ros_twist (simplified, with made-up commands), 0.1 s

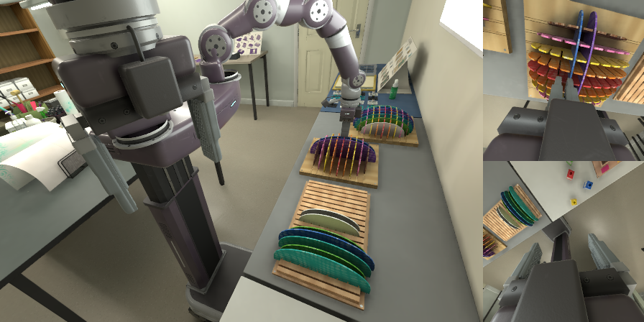R 290 -352 476, 0 0 -100, -43 -90 0, 94. L 469 409 120, 0 0 -100, -6 -100 0, 10. Base. Camera 451 -490 613, -39 72 -58, 91 39 -13

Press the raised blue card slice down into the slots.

right_twist: {linear: {x: 0.000, y: 0.000, z: 0.000}, angular: {x: 0.00, y: 0.00, z: 0.00}}
right_gripper: {position: 0.094}
left_twist: {linear: {x: 0.000, y: 0.000, z: 0.000}, angular: {x: 0.00, y: 0.00, z: 0.00}}
left_gripper: {position: 0.010}
cmd_vel: {linear: {x: 0.000, y: 0.000}, angular: {z: 0.00}}
